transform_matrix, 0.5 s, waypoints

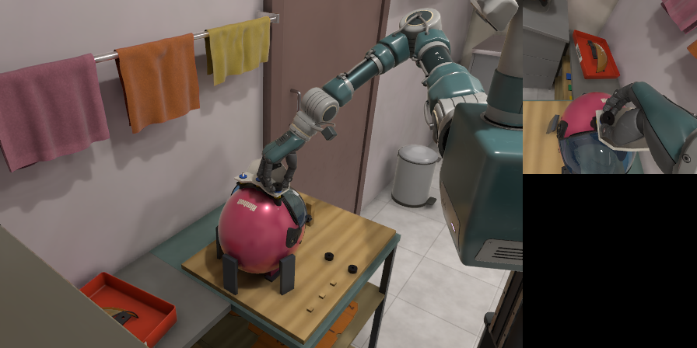R 433 -267 1083, 1 1 -100, 90 44 1, 19, tips 14 31 124, 24 65 125, 6 66 125, -10 43 56, -22 42 51. Base. Camera 330 646 1639, 14 -86 -50, -99 -16 0
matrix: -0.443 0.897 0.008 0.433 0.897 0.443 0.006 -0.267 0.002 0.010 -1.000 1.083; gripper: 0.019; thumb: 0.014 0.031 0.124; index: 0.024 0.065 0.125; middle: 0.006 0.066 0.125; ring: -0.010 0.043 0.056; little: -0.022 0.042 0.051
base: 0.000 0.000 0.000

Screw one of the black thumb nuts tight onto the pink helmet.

matrix: 0.309 0.951 0.005 0.434 0.951 -0.309 0.001 -0.267 0.003 0.004 -1.000 1.082; gripper: 0.005; thumb: 0.016 0.042 0.121; index: 0.023 0.059 0.123; middle: 0.006 0.060 0.123; little: -0.021 0.041 0.051
